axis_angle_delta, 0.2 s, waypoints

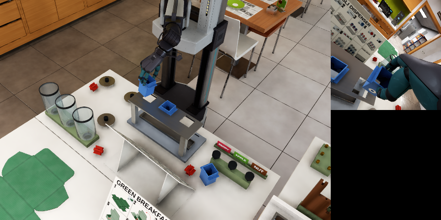R 595 270 1074, 10 -12 -99, 99 -11 11, 51, tips 15 15 122, 23 82 124, 6 80 123, -8 28 64, -17 31 57. Base. Camera 1446 1004 2067, -55 -40 -73, -64 77 6

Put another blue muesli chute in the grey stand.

position: -0.5 1.3 -1.1; rotation: -0.03 -0.04 1.00 5.7; gripper: 3.6; thumb: 0.0 1.9 -0.4; index: 0.0 -0.4 0.0; middle: 0.0 -1.5 -0.3; ring: 0.0 0.0 -0.1; little: 0.1 -0.1 0.1
base: 0.0 0.0 0.0
